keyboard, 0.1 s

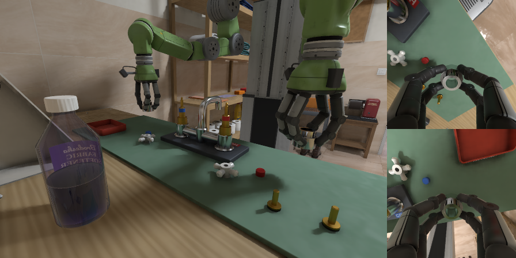R -174 130 708, 1 100 1, -61 0 79, 21, tips 19 -18 145, 18 19 145, -18 17 145, -18 -18 145. L 229 130 361, 0 100 1, 99 0 11, 20, tips 19 18 145, 18 -18 145, -18 -18 145, -18 18 145. Base. Camera 228, 0 30 95, 100 0 0

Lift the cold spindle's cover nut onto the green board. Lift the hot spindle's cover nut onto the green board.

R> f17 x15 L> f18 e1 x15
